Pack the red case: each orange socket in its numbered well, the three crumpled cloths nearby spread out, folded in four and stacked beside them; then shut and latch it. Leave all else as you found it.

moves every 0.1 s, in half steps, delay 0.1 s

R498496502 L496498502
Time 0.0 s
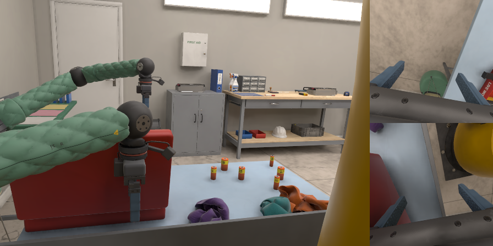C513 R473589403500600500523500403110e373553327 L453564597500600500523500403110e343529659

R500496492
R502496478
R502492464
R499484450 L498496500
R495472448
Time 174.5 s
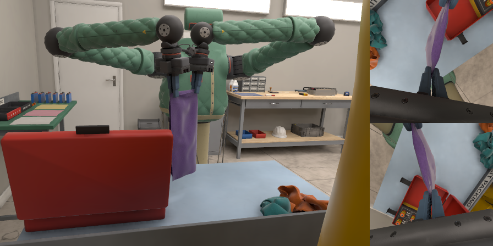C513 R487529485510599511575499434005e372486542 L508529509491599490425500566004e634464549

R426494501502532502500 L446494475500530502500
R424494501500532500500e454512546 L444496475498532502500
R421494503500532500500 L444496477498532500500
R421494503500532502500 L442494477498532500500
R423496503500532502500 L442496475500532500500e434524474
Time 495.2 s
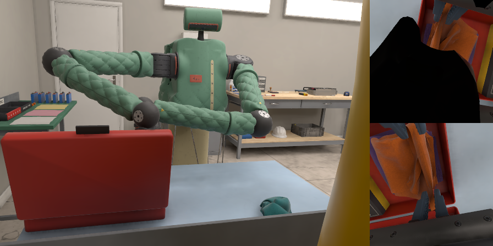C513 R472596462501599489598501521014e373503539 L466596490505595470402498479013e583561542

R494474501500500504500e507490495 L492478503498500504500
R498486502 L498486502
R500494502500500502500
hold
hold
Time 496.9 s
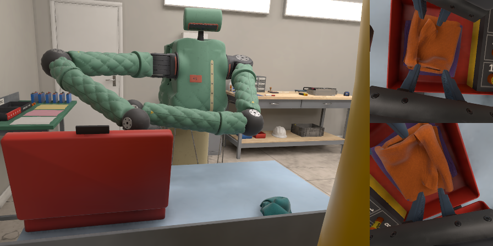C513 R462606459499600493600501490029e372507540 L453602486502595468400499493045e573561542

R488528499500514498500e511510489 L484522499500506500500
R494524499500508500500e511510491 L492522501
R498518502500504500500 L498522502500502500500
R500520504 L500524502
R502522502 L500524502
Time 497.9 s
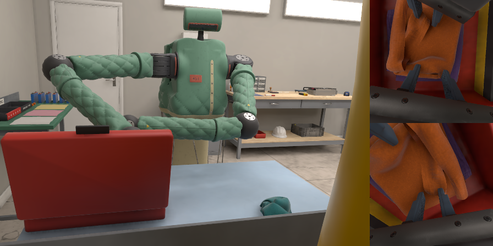C513 R460619459499600493599500483029e373512539 L451616486501595468400500496045e570566545

R500506502 L502506502
hold
hold
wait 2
R502496502500500500490
R502496502500500500490
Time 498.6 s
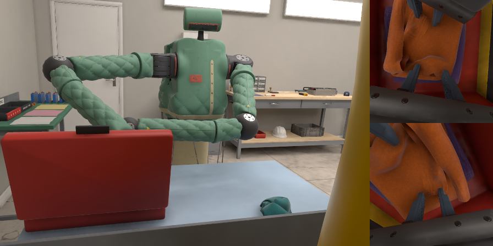C513 R460620459499600493599500483029e374512539 L451617486501595468400500496045e570566545

R502498504500500500490
R502498504500500500491
R502496502500500502494
R502496502500500502495
hold
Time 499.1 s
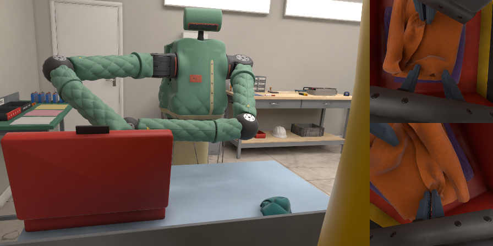C513 R460620459499600494599500483002e374512539 L451617486501595468400500496045e570566545

hold
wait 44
R502494502
R502492502498498502500
R506486501
R508480501498498504500
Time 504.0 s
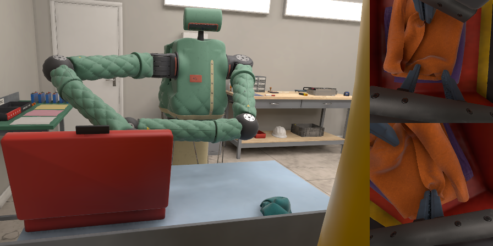C513 R460619459498600493599501484002e374512539 L451617486501595468400500496045e570566545

R510476501495496508500
R512476501495494508500e520490482 Le486500501
R516478501499494508500
R518480500499494510500
R520484500499494512500
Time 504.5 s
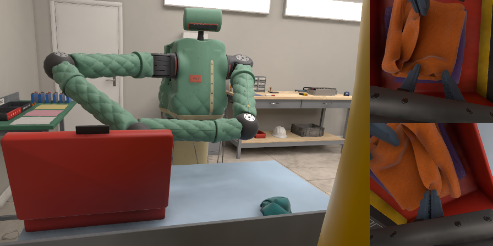C513 R464614458491599490599508489002e377508535 L451617486501595468400500496045e570566545

R522486500501494514500
R524490500501492514500
R524494500501492512500
R522496500501492512500
R522500500501492512500
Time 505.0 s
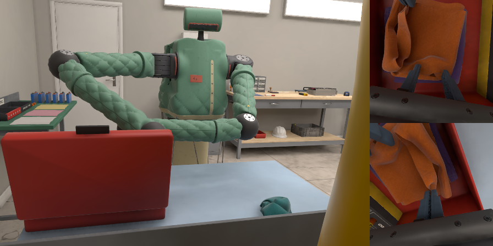C513 R470613457479597490598521496002e385506529 L451617486501595468400500496045e570566545

R520502500501494512500
R518502502499494510500
R514500501499496506500
R510500503500498504500
R504498502
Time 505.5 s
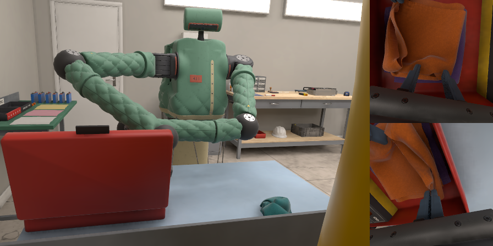C513 R473614457473596489596527500002e392506525 L451617486501595468400500496045e570566545

hold
hold
R504496502500498498500
R506496503500496496500
R508498503501494490500
R510498501499494486500
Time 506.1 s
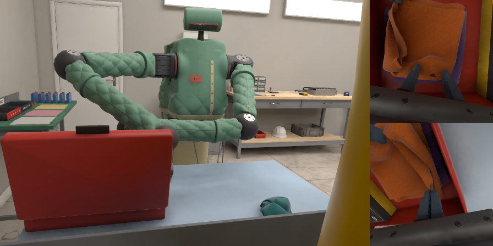C513 R474614457475596489597525502002e390507526 L451617486501595468400500496045e570566545

R510498501499494486500
R510496501501494486500
R508498503501494490500
R506498503501496494500
R506498503500498496500
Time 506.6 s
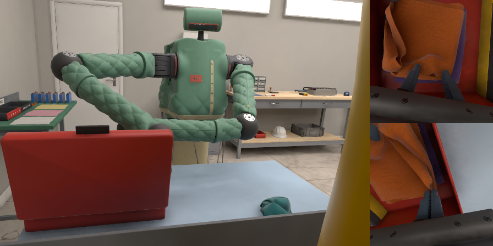C513 R476615457487599488599514508002e387508528 L451617486501595468400500496045e570566545

hold
hold
hold
R500496502500500500511
hold
hold
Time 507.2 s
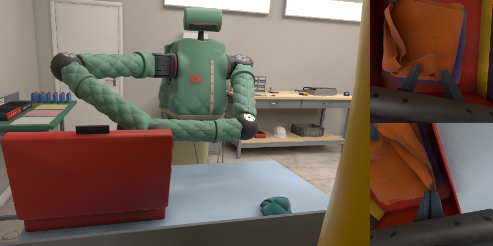C513 R476615457489599489599512508013e386509528 L451617486501595468400500496045e570566545

hold
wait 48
R504494504500500496500
R504494504501500490500e500504500 L502494502
R506492505501498484500e487508509 L500492502
R506488505500496482500e483514513 L500488504e488494497
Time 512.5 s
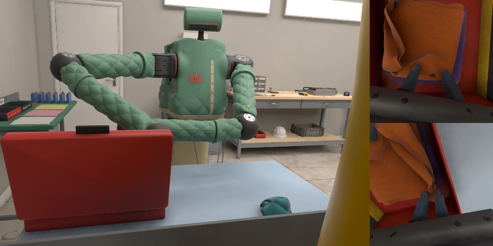C513 R477614457494599489599507508013e384508530 L451617486501595468400500496045e570566545

R504484504501496484500e485512511 L502482504
R504476504501496488500 L502472502
R503476506 L502472504
R504470504500498498500 L502462504
R501470506500498500500 L503462506e490480497
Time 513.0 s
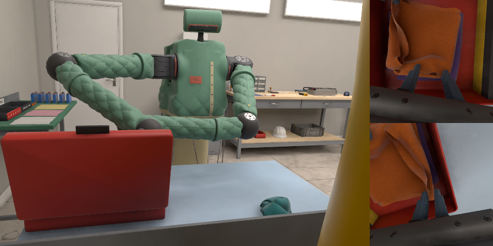C513 R477610457505599490599497512013e380508533 L450611486501595468400500496045e570564543

R499468506 L507462507500498500500
R499464508500496502500 L515460509500494502500
R497462512500494502500 L525460514500490502500
R497456514500494502500 L533456515500488502500
R495456514500494504500 L535456517500486502500
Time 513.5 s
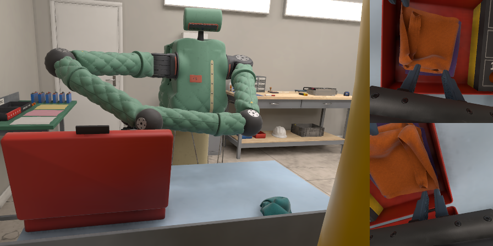C513 R477601459504599490599497515013e377504536 L454601488502595468400498491045e575561542

R493456513500492504500 L534456519500486502500
R495458514500492502500 L532458519502486502500
R497466512500496502500 L527468514502490502500e512492497
R497478508500498502500 L517478508500494502500
R500488504 L510486505500496500500
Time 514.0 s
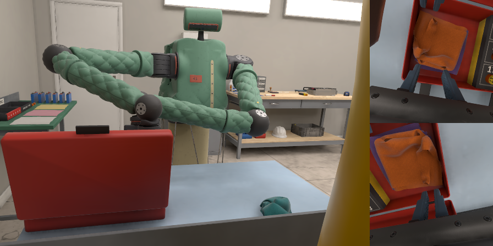C513 R475591462502599490598500520013e374501538 L462592492503595469402496480045e581560541

hold
hold
R502496504
hold
hold
